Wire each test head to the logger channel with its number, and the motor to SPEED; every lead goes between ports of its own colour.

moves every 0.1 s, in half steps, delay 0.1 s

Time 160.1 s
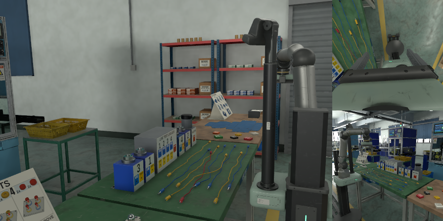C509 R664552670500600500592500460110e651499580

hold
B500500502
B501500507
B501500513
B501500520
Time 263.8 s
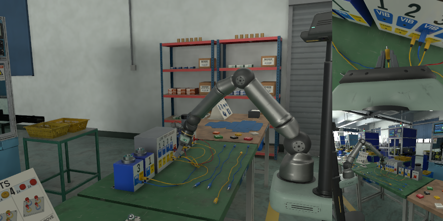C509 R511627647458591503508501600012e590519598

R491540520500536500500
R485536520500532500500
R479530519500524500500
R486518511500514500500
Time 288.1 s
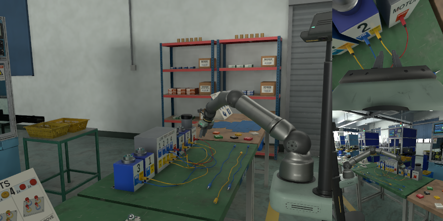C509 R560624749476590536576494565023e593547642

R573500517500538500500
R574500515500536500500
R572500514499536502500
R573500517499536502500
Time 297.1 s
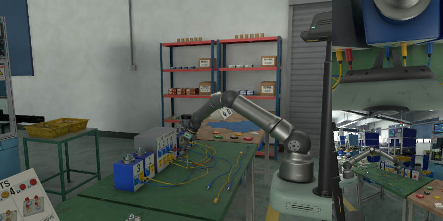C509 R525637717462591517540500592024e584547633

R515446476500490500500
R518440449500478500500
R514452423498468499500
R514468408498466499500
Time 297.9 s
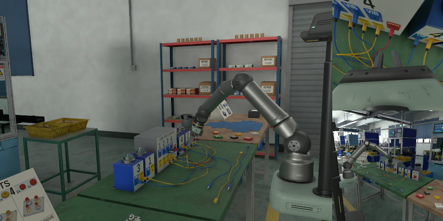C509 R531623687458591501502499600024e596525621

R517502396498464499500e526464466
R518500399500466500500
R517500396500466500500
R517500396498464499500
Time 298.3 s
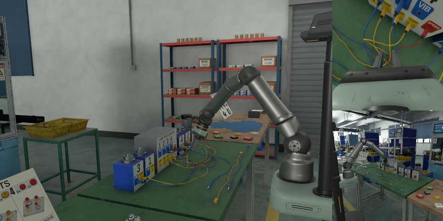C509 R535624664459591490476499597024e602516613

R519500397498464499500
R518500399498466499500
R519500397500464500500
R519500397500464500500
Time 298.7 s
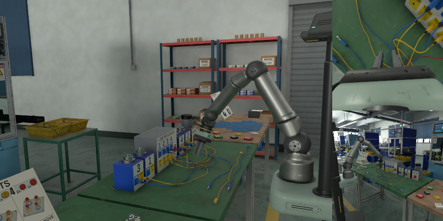C509 R539623641463591479450500587024e608510606

R519500397498466499500
R519500397498466499500
R520502400500464500500
R520508400500464500500
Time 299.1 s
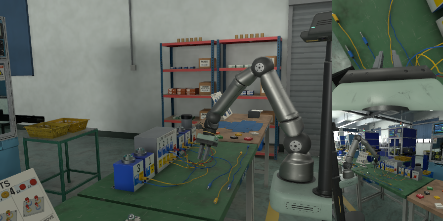C509 R544624618470591470429500570024e613506600

R519518401498466499500
R517538411498466499500
R517556427500466500500e463516499
R511562450500472500500
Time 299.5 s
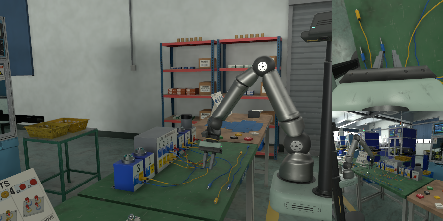C509 R548630597479591463413500549024e613506596

R507558475500482500500
R503534493500492500500
R501510498
R500500500500500500500
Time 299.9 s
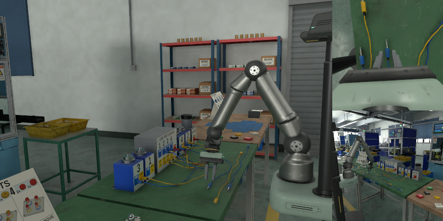C509 R550640592484591461407500538024e605510598

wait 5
R502500501
hold
R500500500
hold
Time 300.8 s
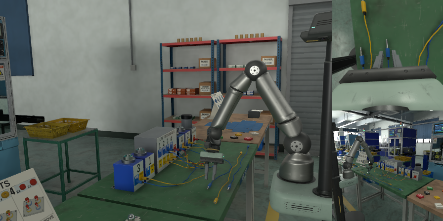C509 R550640592484591461407500538024e605510598

R500508500
R500524500
R500534500
R502530501
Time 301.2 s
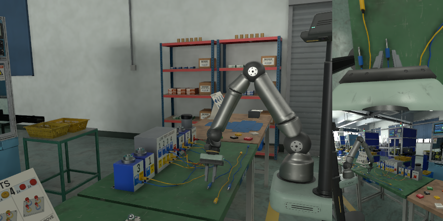C509 R550643592484591461407500538024e603511600

R502520501
hold
R500502500
R500500500500500500476
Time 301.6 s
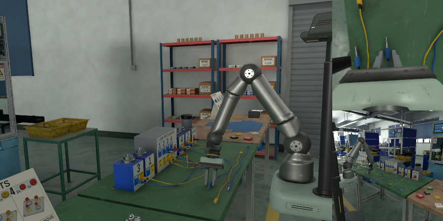C509 R550647592484591461407500538024e600514602

hold
hold
hold
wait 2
R498470504500506500500
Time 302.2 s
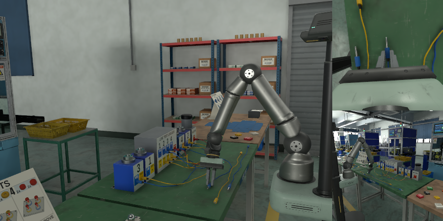C509 R550647592484591461407500538012e600514602

R496440509500512500500
R493426516500522500500
R486428527500534500500
R481436542500538500500
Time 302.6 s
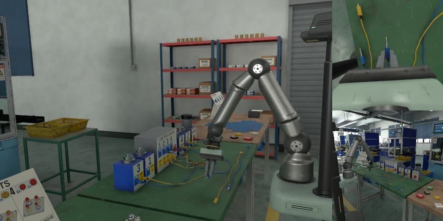C509 R548634595479591464413500550012e608508597

R479448557500538500500
R475464567500536500500
R473474576500536500500
R472484579500538500500
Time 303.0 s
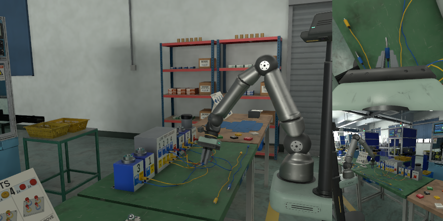C509 R543624608469591471431500573012e616504595

R473490580500538500500
R473492580500538500500
R473492580500538500500
R473494580502538501500e477512507
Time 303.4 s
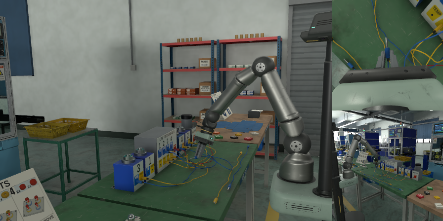C509 R537621626462591481455500589012e613506598

R473494580502538501500
R472492579500538500500
R475494581500538500500
R475494581502538501500
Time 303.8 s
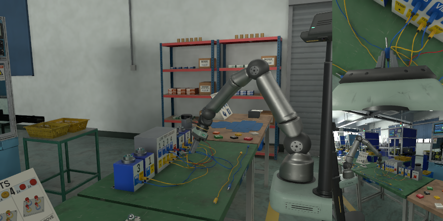C509 R531620644459591492483501599012e608509600

R475494581502538501500
R476494579500536500500
R475496581500536500500
R475498581502538501500
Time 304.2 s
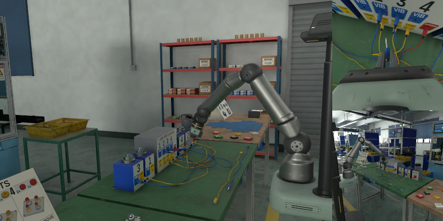C509 R526618662458591504512500599012e601513603

R475504576502538501500
R472520560500532500500
R471534542500524500500
R481526522502512501500
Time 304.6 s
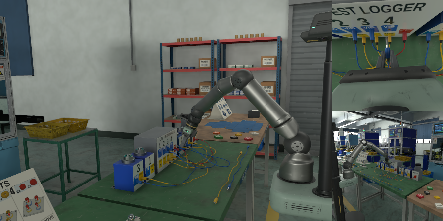C509 R520621677461591515537501593012e592521606

R495508507502504501500
hold
hold
R492498503
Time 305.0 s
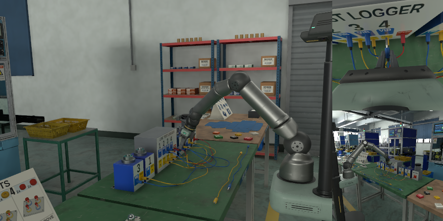C509 R518624679461591517540500591012e588524607

R484498506
R481500509
R481502509
R481500509
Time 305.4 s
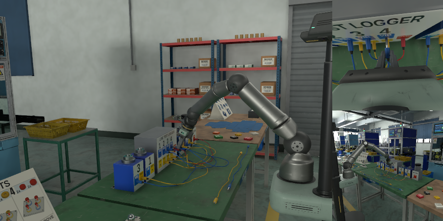C509 R515623680461591517540500592012e587525608

R482500507e485514500
R482500507e485514500
R478498510e486514502
R479498508501500503500
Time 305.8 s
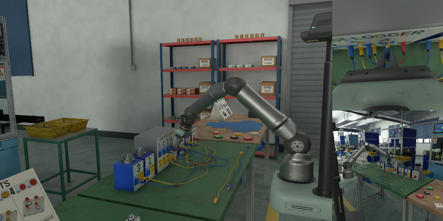C509 R511623682462591517540500592012e584528608

R478500510502500505500
R475500511504500506500
R475498511504500506500
hold
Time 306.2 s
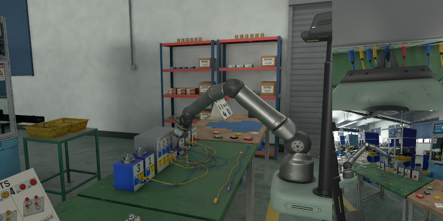C509 R509624683461591517540500592012e582531609

hold
R492498503503500503500
R500498500502500501500
R503498499500500500500
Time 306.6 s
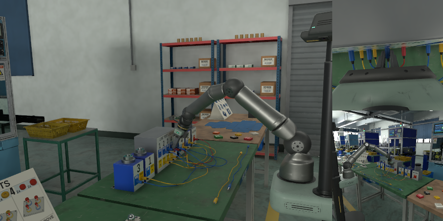C509 R509624683461591517540500592012e582531609

hold
hold
R503498497500500500512
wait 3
R503498499
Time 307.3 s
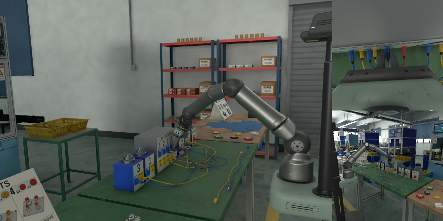C509 R509624683461591517540500592024e582530609

hold
hold
hold
R511476485500496500500
R522456464500488500500
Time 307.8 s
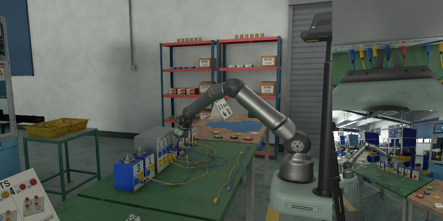C509 R509623682461591517540500592024e582530609

R528464431500478500500
R528490407500470500500
R527502394500466500500
R530504393500464500500
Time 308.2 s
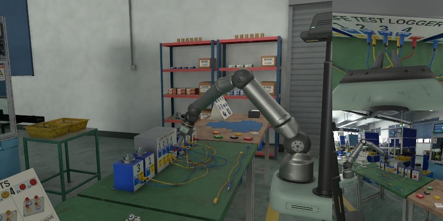C509 R515617666458590510522500597024e591520603

R530506393498464499500
R529506395498466499500
R529506395500466500500e536474472
R529506395500464500500
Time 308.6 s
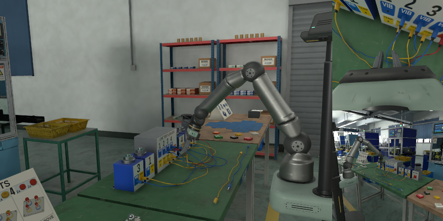C509 R522618642457590499496500600024e602511598

R530506393498464499500
R531508396498466499500
R532508394501466498500
R532506394501464498500
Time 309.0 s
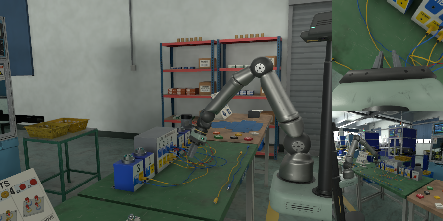C509 R529620619459590487469500595024e610506593

R531506396498464499500
R531506396498466499500
R532506394498466499500
R532506394500464500500
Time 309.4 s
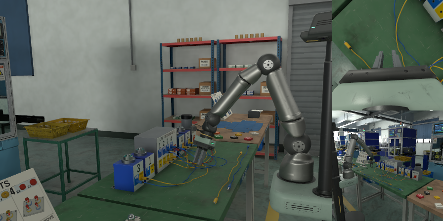C509 R536621595465591477445500583024e616503588

R533508396500464500500
R533508396498464499500
R533512396498466499500
R531522400500466500500
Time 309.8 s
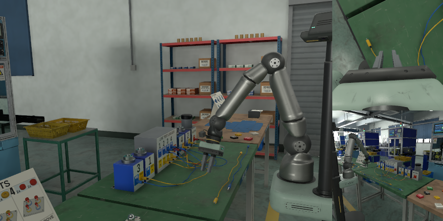C509 R543623572472591468424500565024e619502584

R530540408500464500500
R525558424500466500500
R516566448498474499500e435526500
R509560474498482499500
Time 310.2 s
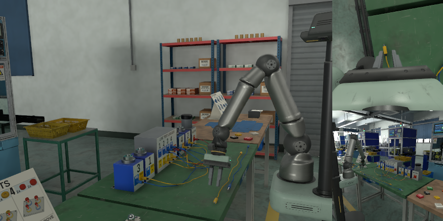C509 R549633553481591462410500544024e613504582

R504536491500490500500
R501510498
R500500500
hold
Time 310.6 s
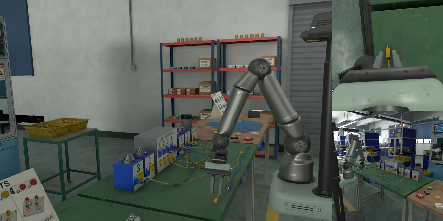C509 R550640551484591461408500538024e604508583

R499502502
R500516500
R500530500
R502532501
R502526501
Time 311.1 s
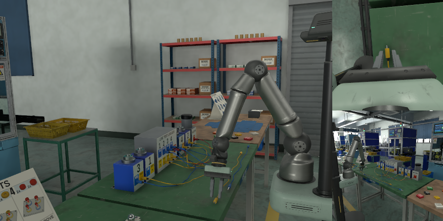C509 R550644551484591461408500538024e601510584

R500516500
hold
hold
R500498500500500500476
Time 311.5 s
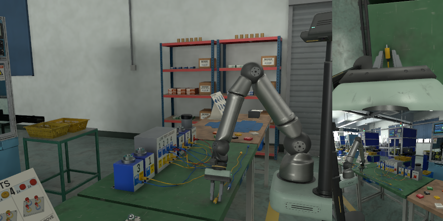C509 R550647551484591461408500538024e597512587

hold
R500500500
hold
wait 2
R497470503500504500500
